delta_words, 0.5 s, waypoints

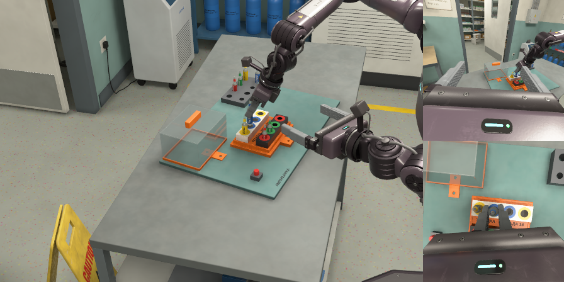R 71 977 1491, -43 89 14, 31 -1 95, 17. L 171 712 1045, -63 7 78, 78 3 63, 110. Base. Camera 1087, -3 59 81, 100 5 0

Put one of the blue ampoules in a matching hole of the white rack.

R down 18 away 1 tipright 1 close 2 L right 0 B500500500
